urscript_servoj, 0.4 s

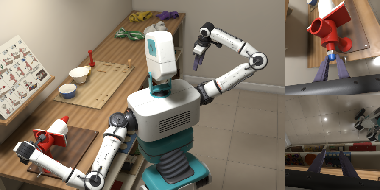R joints 37 129 8 122 138 -93 -1, 269 -345 319, 30 0 -96, -48 86 -15, 48. L joints 110 141 -71 98 -72 94 88, 156 648 175, 66 -4 -75, -61 -61 -50, 24. Torso joints 321. Base. Camera -1106 595 1264, 76 -32 -56, -43 -90 -7
servoj([0.6430, 2.2579, 0.1442, 2.1245, 2.4046, -1.6275, -0.0203]) # right
rq_move(159) # right
servoj([1.9209, 2.4532, -1.2458, 1.7119, -1.2518, 1.6400, 1.5405]) # left
rq_move(208) # left
set_torso([0.321])
set_base([0.000, 0.000, 0.0000])

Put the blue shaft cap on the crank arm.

servoj([1.9220, 2.4523, -1.2481, 1.7141, -1.2495, 1.6391, 1.5400]) # left
rq_move(184) # left
set_base([0.000, 0.000, -0.0005])
